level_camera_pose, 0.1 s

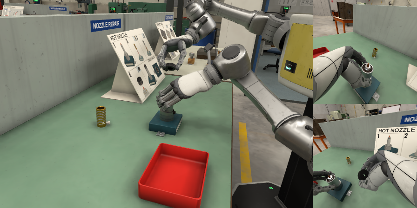R 63 204 875, -12 76 -64, -98 0 19, 31, tips 15 26 134, 26 73 136, 7 74 135, -11 68 131. L 51 276 705, -44 75 50, 75 0 66, 48, tips 13 -19 134, 25 -83 135, 6 -83 135, -11 -83 131. Camera 374, 2 38 92, 100 -4 0
R516551469488576436402500519031t500500500i500500500m500500500r500500500 L513569426456575550575500566048t500500500i500500500m500500500r500500500

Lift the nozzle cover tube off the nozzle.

R516551469488576436402500519017t502523493i498484495m500493498r500501500 L513569426456575550575500566041t501496500i500504500m500504500r500504500
